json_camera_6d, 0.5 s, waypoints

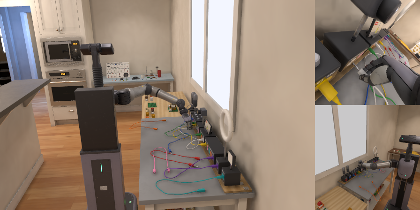R 249 172 1896, 24 92 32, 18 28 -94, 8, tips 14 30 105, 17 51 106, 3 50 105, -11 44 102. Base. Camera 1582, -4 -96 -29
{"arm": {"position": [0.249, 0.172, 1.896], "rotation": [0.955, -0.280, 0.098, 0.179, 0.280, -0.943], "gripper": 0.008, "thumb": [0.014, 0.030, 0.105], "index": [0.017, 0.051, 0.106], "middle": [0.003, 0.050, 0.105], "ring": [-0.011, 0.044, 0.102]}, "base": [0.000, 0.000, 0.000]}

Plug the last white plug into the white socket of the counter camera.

{"arm": {"position": [0.260, 0.170, 1.896], "rotation": [0.950, -0.296, 0.098, 0.184, 0.278, -0.943], "gripper": 0.000, "thumb": [0.016, 0.056, 0.093], "index": [0.017, 0.034, 0.099], "middle": [0.004, 0.043, 0.101], "ring": [-0.010, 0.041, 0.100]}, "base": [0.000, 0.000, 0.000]}
